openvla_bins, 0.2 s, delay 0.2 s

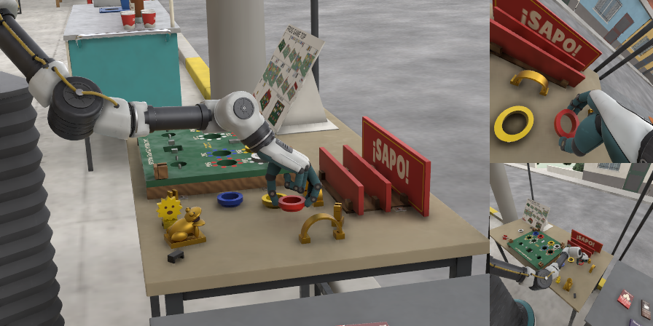R 98 75 1524, 4 95 31, 100 -2 -8, 50, tips 15 13 124, 24 79 125, 7 79 125, -10 40 60, -21 40 55. Base. Camera 600, -4 -95 -31

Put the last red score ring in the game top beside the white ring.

110 112 158 128 128 128 95 128 128 128 128 128 128 128 128 128 128 129 127 128 129 127 128 128 128
